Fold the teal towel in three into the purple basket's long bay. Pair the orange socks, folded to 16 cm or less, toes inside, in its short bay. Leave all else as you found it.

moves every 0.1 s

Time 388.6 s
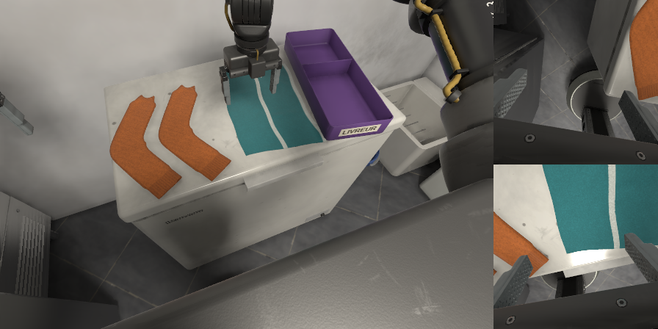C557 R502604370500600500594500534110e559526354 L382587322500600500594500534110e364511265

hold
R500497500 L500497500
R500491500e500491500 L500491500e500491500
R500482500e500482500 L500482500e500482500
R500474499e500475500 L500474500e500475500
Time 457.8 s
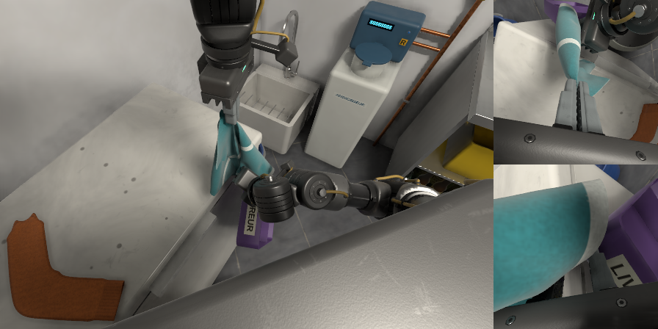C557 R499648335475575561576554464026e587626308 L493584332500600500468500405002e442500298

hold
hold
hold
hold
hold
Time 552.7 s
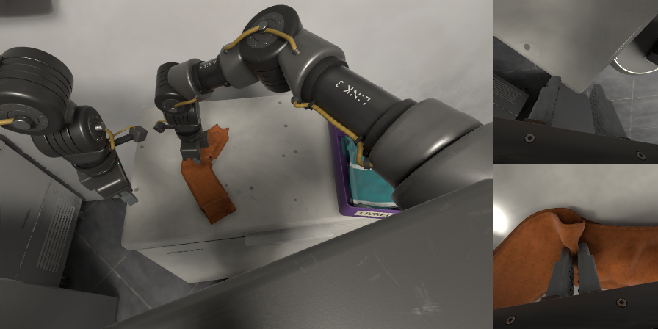C557 R462658357500600500495500600007e512556343 L433624312500600500554500416036e382529292

hold
hold
hold
R500489500
R501475500e503479504
R501457501e507465505
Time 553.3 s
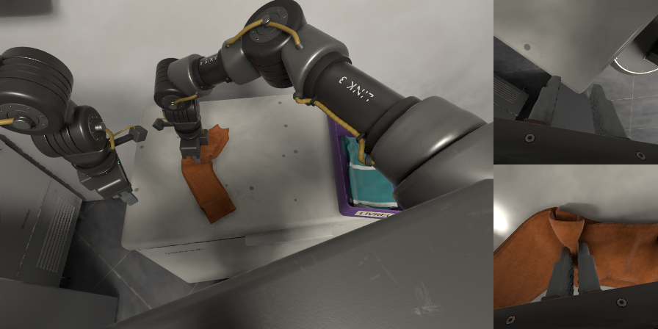C557 R462655357500600500495500600007e513553344 L433624312500600500554500416036e382529291

R504447501e511459506
R509441504500501500500e518456507
R516441507500501501500
R525445511500501501500
R531450514501501502500
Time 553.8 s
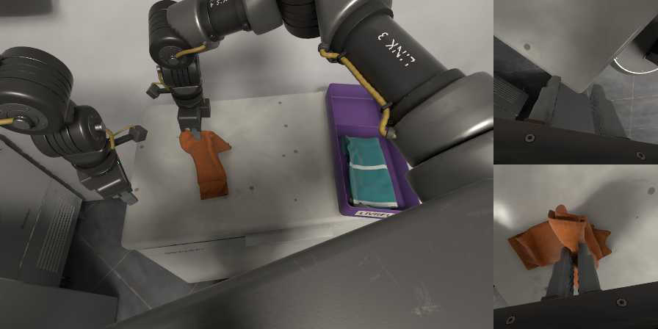C557 R467627360498600501496499600007e524533348 L433624312500600500554500416036e382529291

R538454517501501502500
R542457518501501503500
R544460519501501503500e551469503
R544461520501501503500e550471500
R544462519502502502500
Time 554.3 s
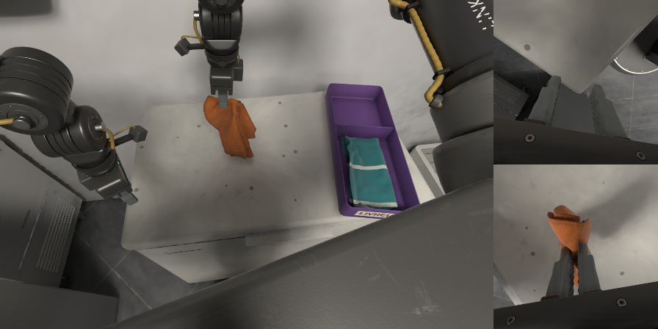C557 R487606369493600503498496600007e548518351 L433624312500600500554500416036e382529291

R545463520502502503500
R547466520502501503500
R549469522501501503500
R551474523502502503500
R552479524502502503500e547493489
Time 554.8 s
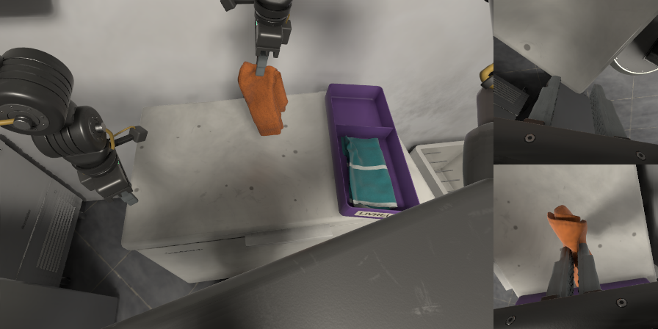C557 R510590379488599507501493600007e572510348 L433624312500600500554500416036e382529291

R553487524502502504500e546497488
R555491525502502504500
R556495525502502504500 L500500500
R557496525502501503500
R556498525502501503500
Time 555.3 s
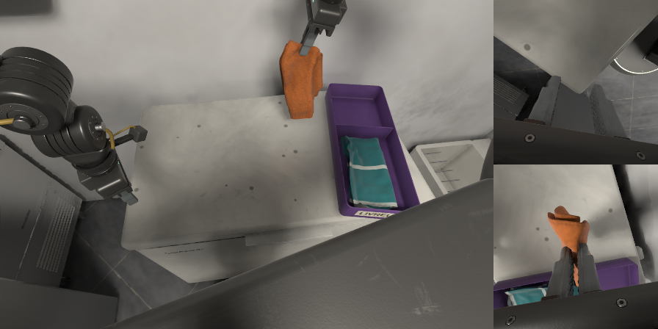C557 R536586391481598510504490599007e594511342 L433624312500600500554500416036e382529291

R555498525502502504500e531506488
R556498525503502504500
R556498525503502504500
R556500524502502503500
R556502525502502504500
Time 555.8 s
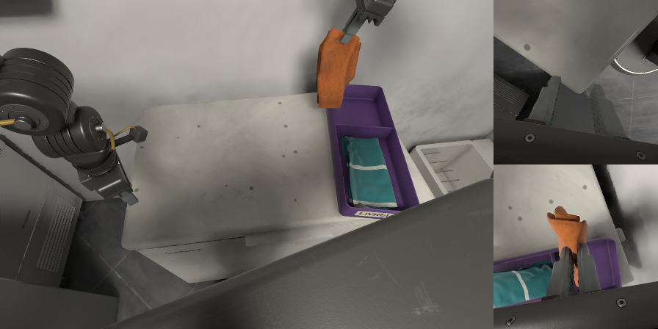C557 R564585404475596514507487599007e606516337 L433624312500600500554500416036e382530291

R556504526502502504500
R555505525503502503500
R553505523502502503500
R547506521502502503500
R537505517502501503500
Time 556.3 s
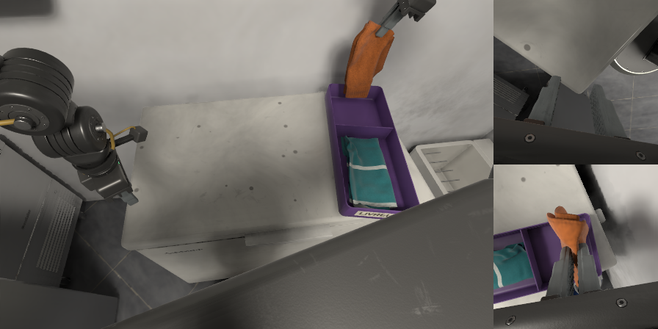C557 R588587414469594517510485598007e606520339 L433624312500600500554500416036e382529291

R526504513
R514502507
hold
hold
hold
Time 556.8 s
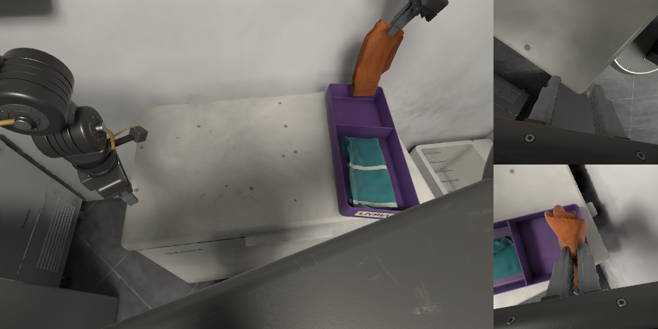C557 R597589419468593519511484598007e602523343 L433624312500600500554500416036e382529291

R500499500500501500500
hold
hold
hold
hold
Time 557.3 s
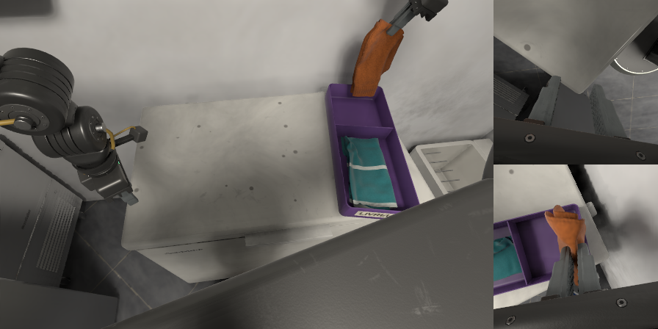C557 R597589419468593519512484598007e602523342 L433624312500600500554500416036e382529291

hold
hold
hold
hold
hold
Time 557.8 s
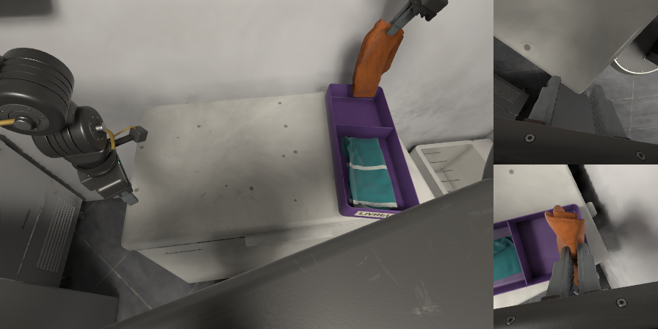C557 R597589419468593519512484598007e602523343 L433624312500600500554500416036e382529291

R499510497499500500500
R499522495498500500500
R499533492497500501500e508521501
R499537490496499501500
R499538486496499501500
